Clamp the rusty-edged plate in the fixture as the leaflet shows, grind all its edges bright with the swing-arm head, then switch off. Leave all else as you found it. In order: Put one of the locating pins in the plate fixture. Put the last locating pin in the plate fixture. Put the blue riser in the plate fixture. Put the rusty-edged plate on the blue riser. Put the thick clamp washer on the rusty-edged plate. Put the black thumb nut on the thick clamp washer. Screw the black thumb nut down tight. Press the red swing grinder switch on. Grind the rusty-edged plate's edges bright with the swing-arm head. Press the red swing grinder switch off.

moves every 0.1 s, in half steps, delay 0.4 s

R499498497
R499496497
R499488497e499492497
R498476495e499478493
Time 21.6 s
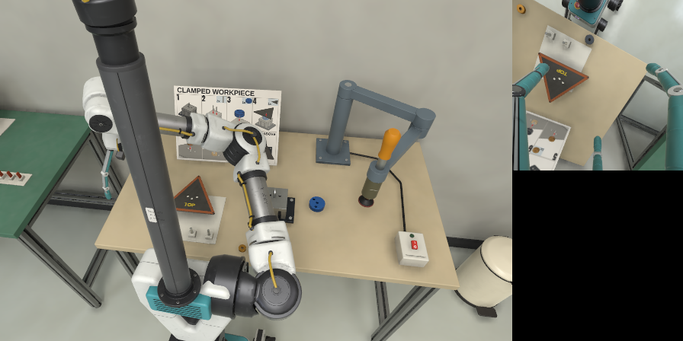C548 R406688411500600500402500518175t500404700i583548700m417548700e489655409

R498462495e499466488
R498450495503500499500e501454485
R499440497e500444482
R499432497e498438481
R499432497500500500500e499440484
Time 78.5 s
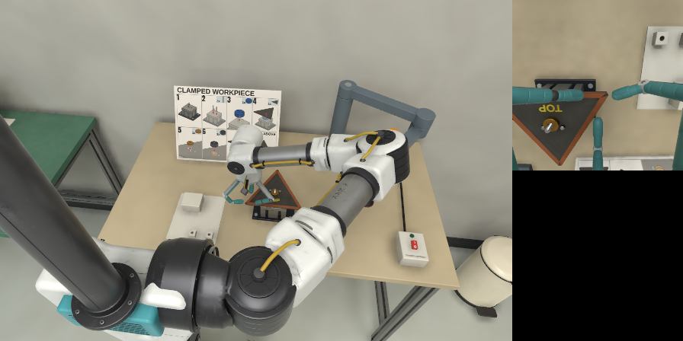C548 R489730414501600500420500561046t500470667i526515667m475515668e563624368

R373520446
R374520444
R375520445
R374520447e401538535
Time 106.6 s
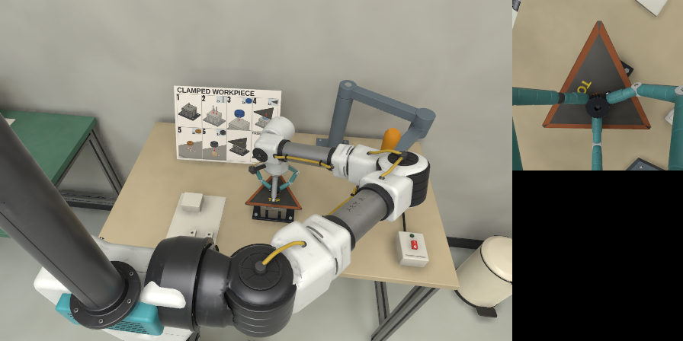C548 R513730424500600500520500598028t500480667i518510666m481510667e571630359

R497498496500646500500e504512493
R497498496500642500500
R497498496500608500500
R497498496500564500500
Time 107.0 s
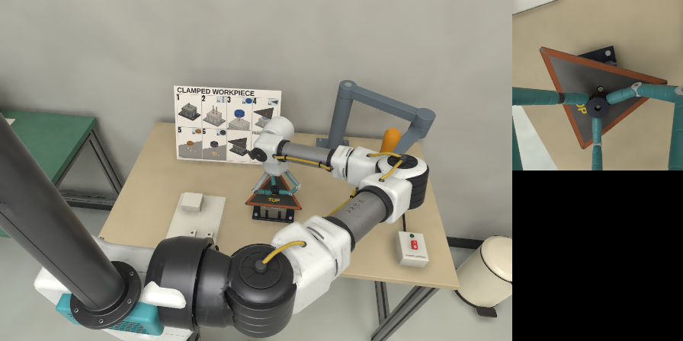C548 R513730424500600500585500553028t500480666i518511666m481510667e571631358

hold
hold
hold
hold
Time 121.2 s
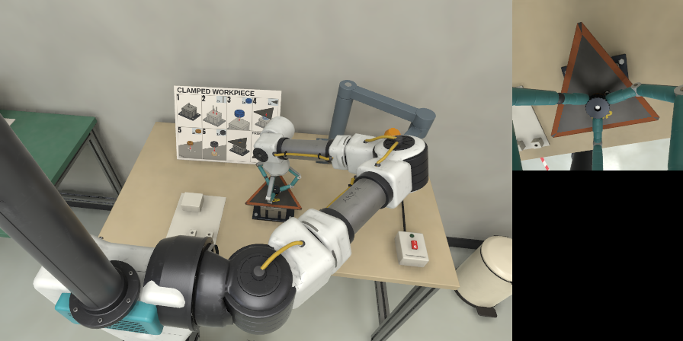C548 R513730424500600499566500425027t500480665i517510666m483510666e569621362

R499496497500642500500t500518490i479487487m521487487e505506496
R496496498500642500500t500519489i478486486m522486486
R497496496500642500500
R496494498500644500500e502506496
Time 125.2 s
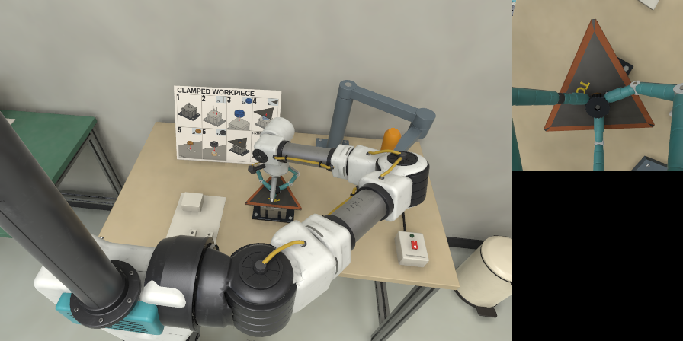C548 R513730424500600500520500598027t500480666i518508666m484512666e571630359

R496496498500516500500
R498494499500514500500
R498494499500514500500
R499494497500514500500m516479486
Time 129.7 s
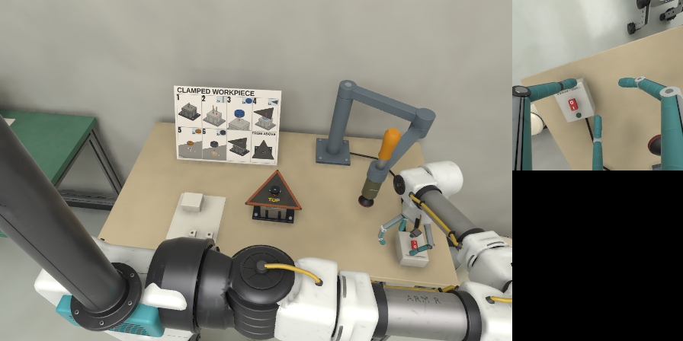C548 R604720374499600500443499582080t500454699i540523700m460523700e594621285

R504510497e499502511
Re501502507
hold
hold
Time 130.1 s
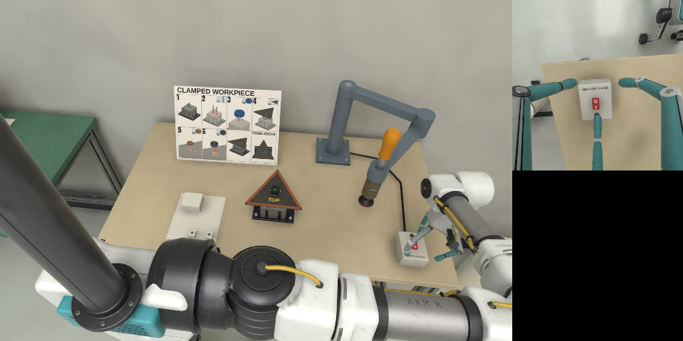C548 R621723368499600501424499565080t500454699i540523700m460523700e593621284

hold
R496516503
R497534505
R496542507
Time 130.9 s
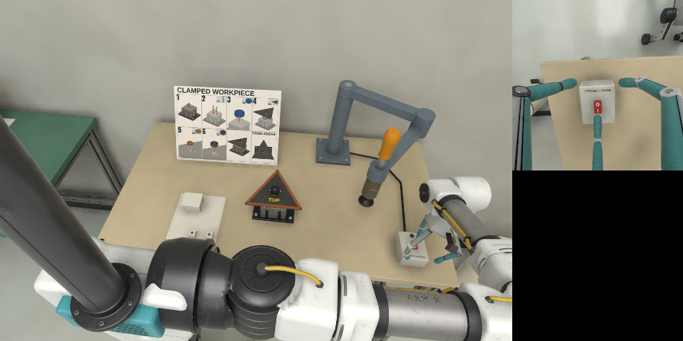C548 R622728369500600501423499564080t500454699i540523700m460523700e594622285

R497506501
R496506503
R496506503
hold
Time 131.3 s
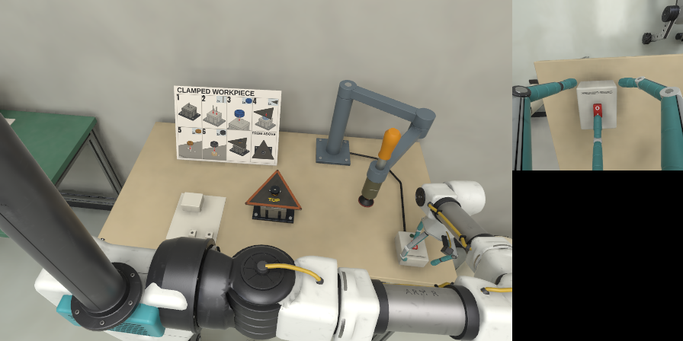C548 R622733370500600501423499564080t500454699i540523700m460523700e594622289

R498500499
R498490499m499501500
R497478496m498501500
R496458498
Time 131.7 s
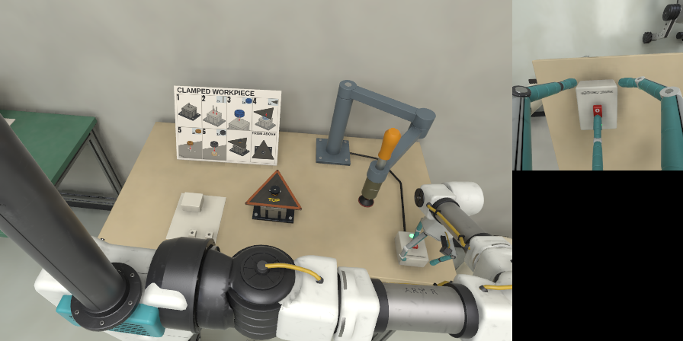C548 R622734371500600501423499564079t500454699i540523700m461523699e594623290

R496442498
R496450498m501500500
hold
hold
R496494498
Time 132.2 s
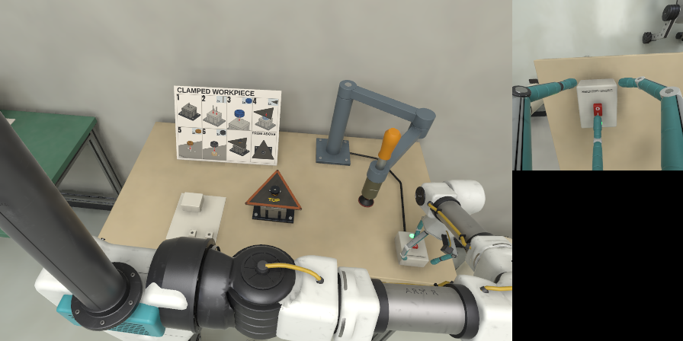C548 R622732371500600501423499564080t500454699i540523700m460523699e594622289

hold
hold
hold
R493478505
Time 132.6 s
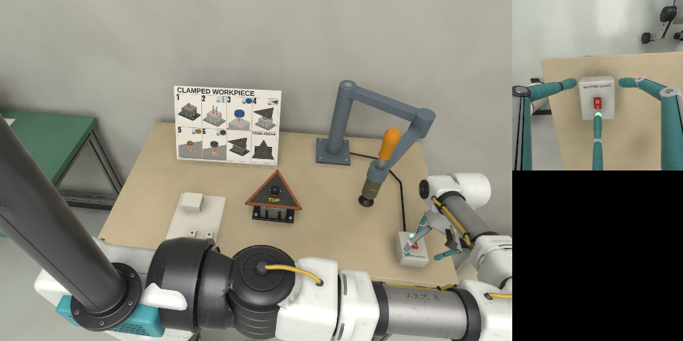C548 R622726371500600501423499564080t500454699i540523700m460523699e594622287

R489456512
R480426526
R472402533
R469386538
R466380539
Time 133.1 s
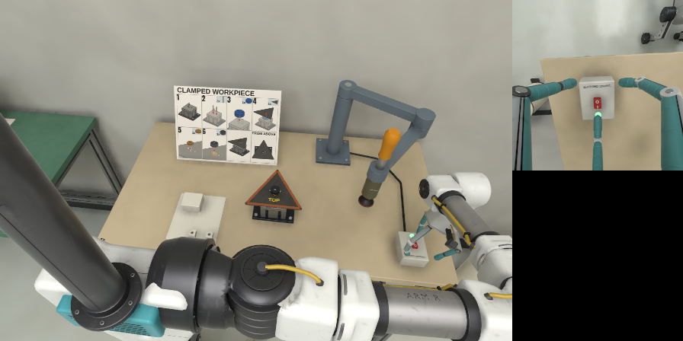C548 R622725371500600501423499564080t500454699i540523700m460523699e594622287

R467378542
R466378541
R467376542
R467376542498500499500
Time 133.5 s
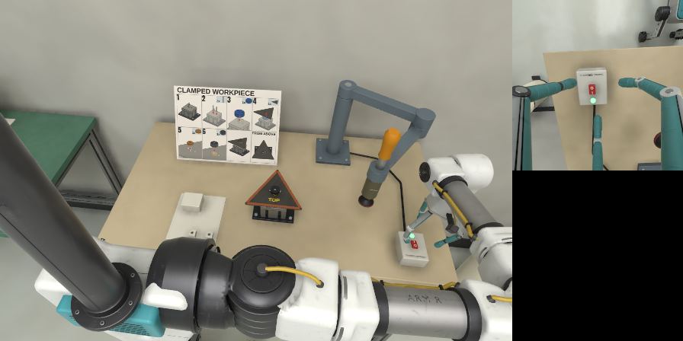C548 R618712376500600501423499564080t500454699i540523700m460523699e594621287

R467376542
R466378541
R469384538
R471394535
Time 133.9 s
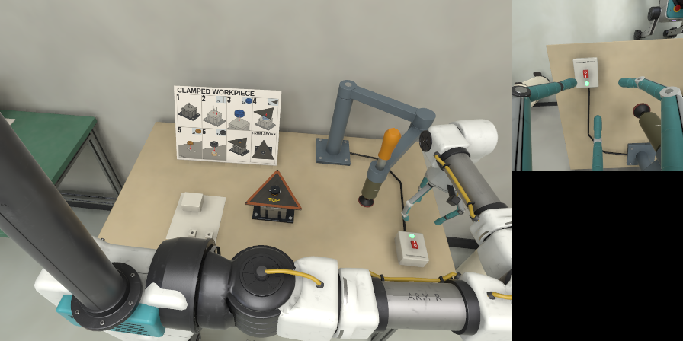C548 R613692383500600501423499564080t500454699i540523700m460523699e594620291

R475414527e494474546
R480434521e495474531
R487460511
hold
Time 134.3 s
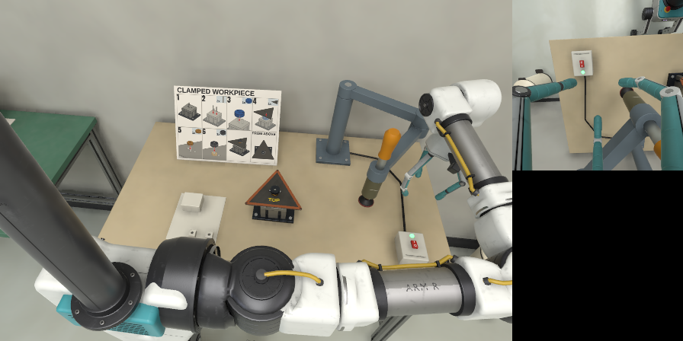C548 R609673390500600501423500564080t500454699i540523700m460523699e594618299

R496492498
hold
hold
hold
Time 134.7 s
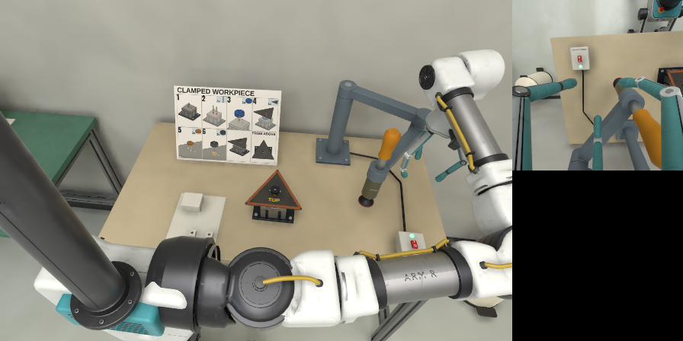C548 R605661394500600500423500564080t500454699i540523700m460523699e594614306

hold
R483500511
R465504525
R440512546
R425520558
R420526560
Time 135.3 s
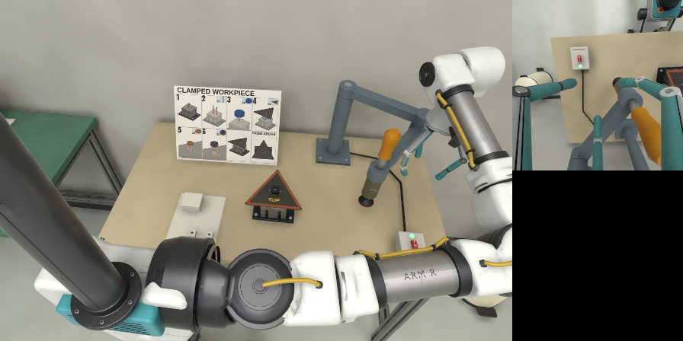C548 R605661394500600500423500564080t500454699i540523700m460523699e594613306

R424528556
R440524543
R455518531
R473510518
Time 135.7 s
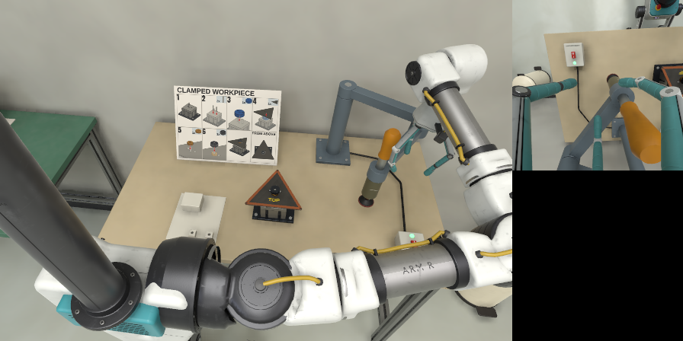C548 R598663400500600500423500564080t500454699i540523700m460523699e593613311

hold
hold
R496498498
hold
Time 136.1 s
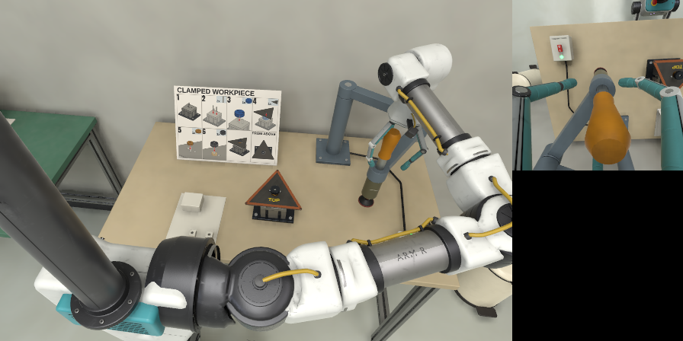C548 R588667409500600500423500564080t500454699i540523700m460523699e592613318

hold
Rt500506496i495497497m505497496
Rt500511481i490494482m509494481
Rt500512475i490494477m510494474
Rt500511474i490495473m509494474
Rt500511485i492495483m508495485
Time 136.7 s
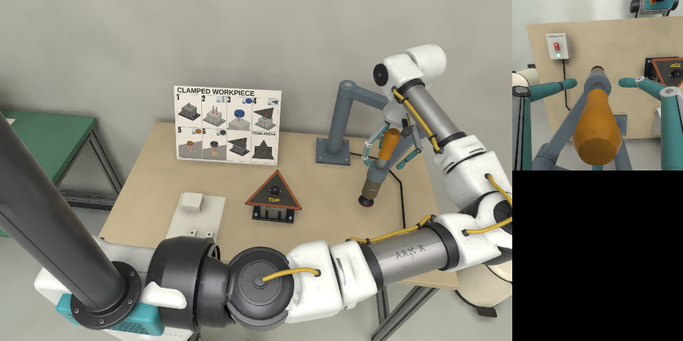C548 R587668410500600500423500564080t500454699i540523700m460523699e591613319

Rt500511494i491495492m509495494
Rt500510499i493495498m508496499
Rt500511500i490494500m511494500
Rt500503498i496498498m503498498
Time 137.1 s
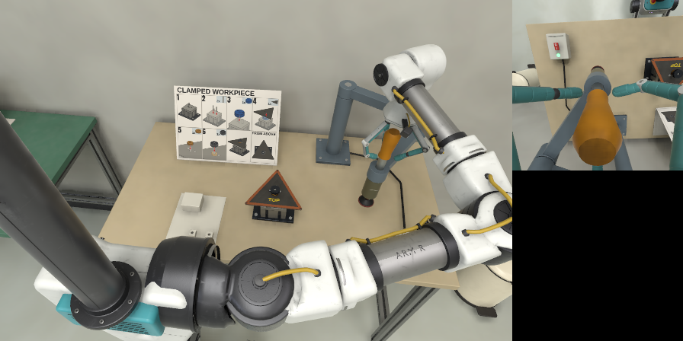C548 R587668410500600500423500564047t500470671i526515672m474515671e591613319

Rt500511492i486492491m512493491
Rt500519485i477486482m522487483
Rt500517489i480488486m520489487
R490494497500502500500t500516490
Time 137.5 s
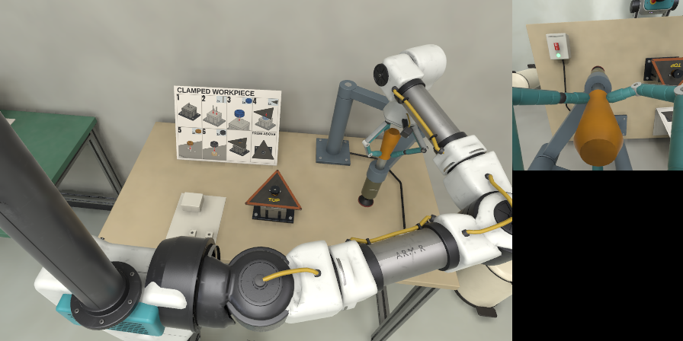C548 R587668410500600500423500564026t500481669i518510669m484510669e592613319

R479494498500506500500t500515491
R460496495498512499500
R441498497498518499500
R421498496498524499500
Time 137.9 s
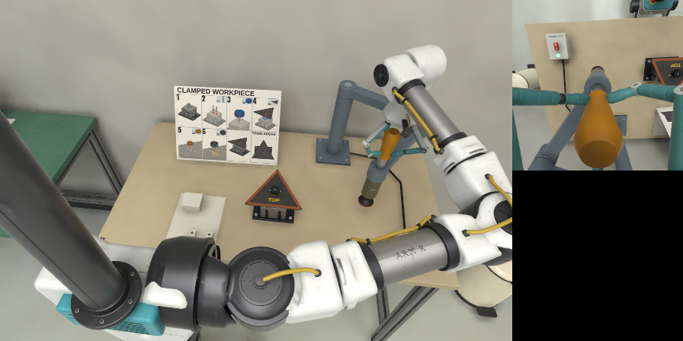C548 R587668410500600500423500564025t500482666i517510667m483509666e592613319

R403500495500528500500
R390502495500530500500t500516490i478487486m521489487e495492513
R382504493500532500500t500519488i475486483m524487485
R378506491498532499500t500521486i473484481m526486482
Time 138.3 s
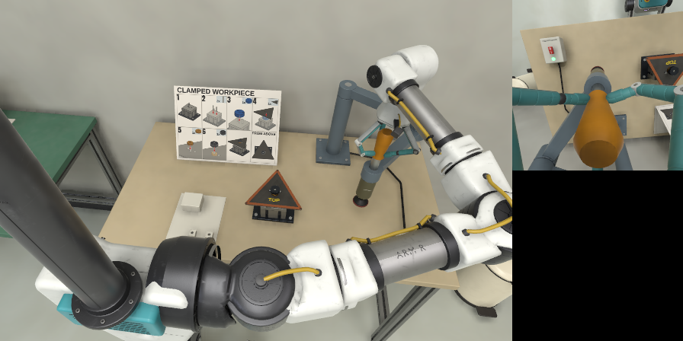C548 R581668410500600500428500570025t500482666i517510667m483509666e591613319

R376508492498530499500t500522485i472483479m528485481
R378514493498526499500
R380522492498522499500t500521486i472483480
R392530492498518499500
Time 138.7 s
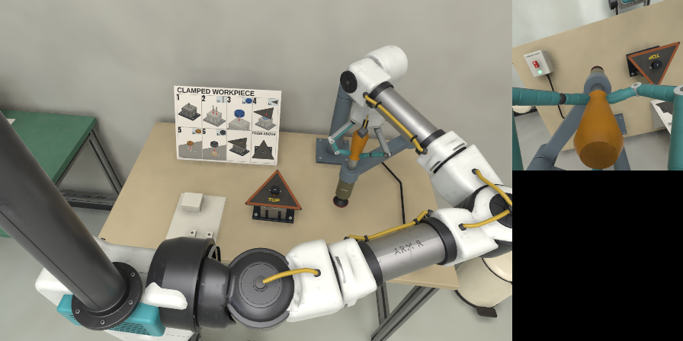C548 R566669410499600501439499579025t500482666i517510666m483509666e591612322

R410536492497514501500
R436538494
R462540496
R482534495
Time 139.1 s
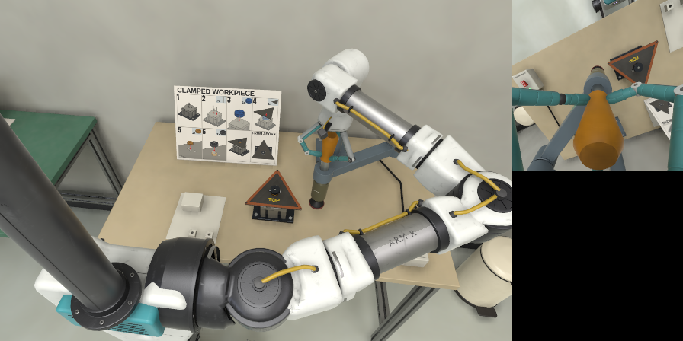C548 R544671409500600501454499589025t500482665i517510666m483509666e589611328

R495524497498500499500
hold
Ri472484481m528486483
hold
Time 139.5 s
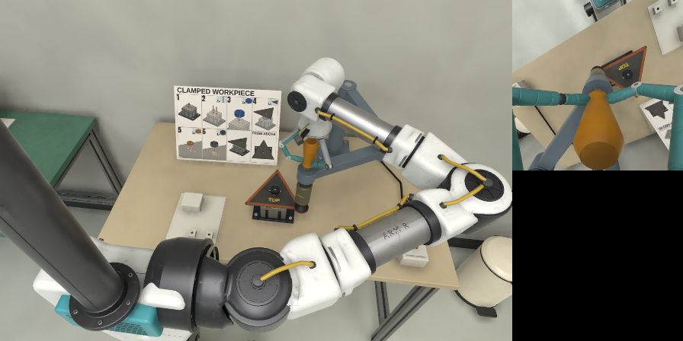C548 R534676408499600501458499591025t500482665i518510666m483510665e587612333

hold
hold
R499514497
R499516497
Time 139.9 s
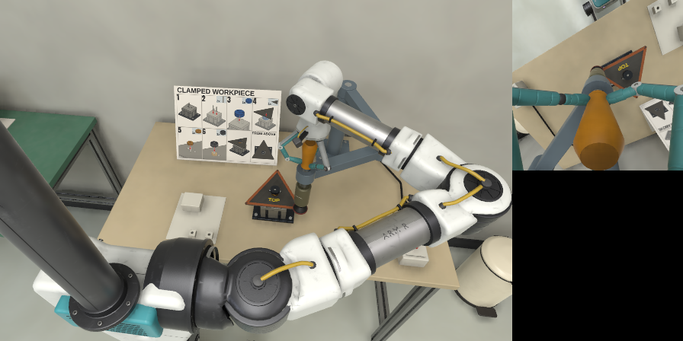C548 R534677408499600501458499591025t500482665i518510665m484509665e587613333

hold
hold
R499516497
hold
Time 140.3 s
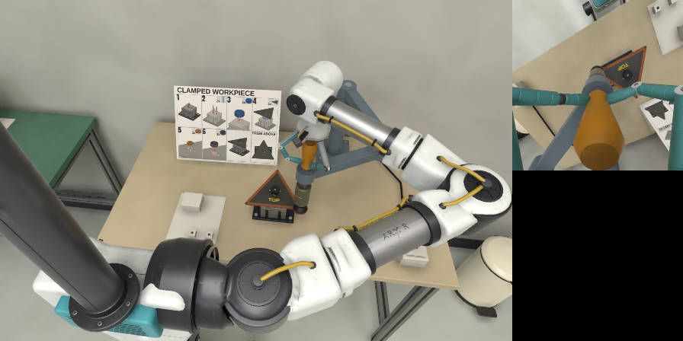C548 R534677408499600501458499591025t500482665i518510665m484510665e587613333

R499518497
R493518496496500498500t500522486i472484482m527485483
R480518499496502498500
R467516499496504498500
R458516499
R458516499496504500500
R465518498
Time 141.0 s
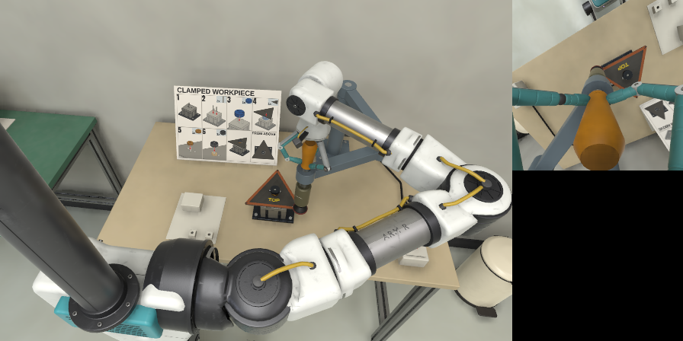C548 R534677408499600501458499591025t500482664i518510665m484510664e587613333

R472518497
R477518497496502498500
R479516496
R479516496
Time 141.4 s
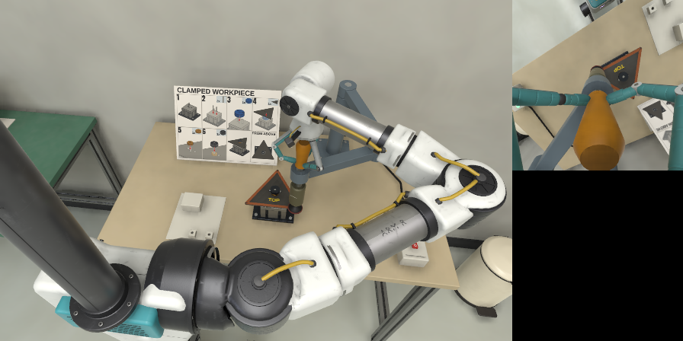C548 R529677409500600501461499592025t500483664i518510665m483510664e585612337

R479518496
R479518496
R479516498496502498500
R479516498
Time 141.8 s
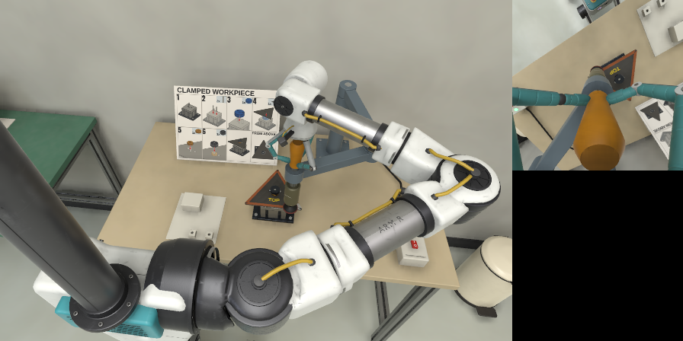C548 R525677409499600501462499593025t500483664i518510665m483510664e584612339

R479518498
R479518498
R479516496
R479516498
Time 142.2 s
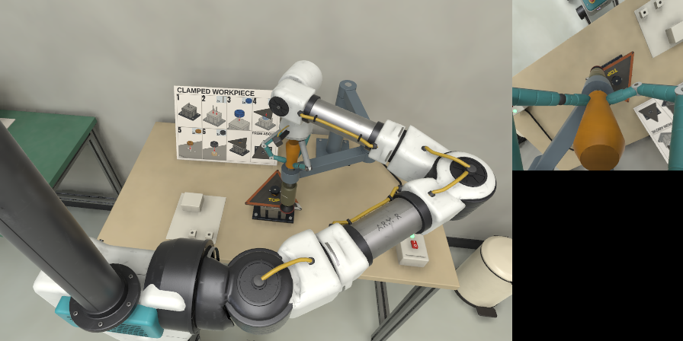C548 R522677409500600501463499593025t500483664i518510665m483510664e583612341

R479516498
R479518498498502499500
R479516498
R479516498
